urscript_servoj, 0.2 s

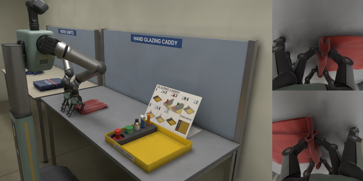R joints 62 24 -116 113 -55 -45 -8, 308 -61 22, 14 10 -99, -99 4 -13, 5, tips 0 -29 143, 23 91 139, 0 -6 141, -23 87 141. L joints 70 18 -127 114 -48 -41 -5, 305 51 22, 13 -11 -99, 99 -1 13, 7, tips 0 30 144, 23 -90 139, 0 6 142, -23 -89 140. Torso joints 900. Base. Camera -455 -1751 772, 61 74 -30, 77 -63 1
servoj([1.0862, 0.4232, -2.0297, 1.9779, -0.9610, -0.7883, -0.1352]) # right
rq_move(244) # right
set_thumb([0.000, -0.029, 0.143]) # right
set_index([0.023, 0.091, 0.139]) # right
set_middle([0.000, -0.006, 0.141]) # right
set_ring([-0.023, 0.087, 0.141]) # right
servoj([1.2290, 0.3105, -2.2150, 1.9822, -0.8332, -0.7149, -0.0805]) # left
rq_move(241) # left
set_thumb([0.000, 0.030, 0.144]) # left
set_index([0.023, -0.090, 0.139]) # left
set_middle([0.000, 0.006, 0.142]) # left
set_ring([-0.023, -0.089, 0.140]) # left
set_torso([0.900])
set_base([0.000, 0.000, 0.0000])

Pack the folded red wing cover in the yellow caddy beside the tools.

servoj([1.0926, 0.4251, -2.0243, 1.9840, -0.9756, -0.7751, -0.1284]) # right
rq_move(255) # right
set_thumb([0.000, -0.004, 0.134]) # right
set_index([0.023, 0.089, 0.140]) # right
set_middle([0.000, -0.031, 0.121]) # right
set_ring([-0.023, 0.085, 0.142]) # right
servoj([1.2340, 0.3110, -2.2082, 1.9889, -0.8494, -0.7021, -0.0692]) # left
rq_move(255) # left
set_thumb([0.000, 0.005, 0.135]) # left
set_index([0.023, -0.083, 0.143]) # left
set_middle([0.000, 0.033, 0.120]) # left
set_ring([-0.023, -0.086, 0.141]) # left
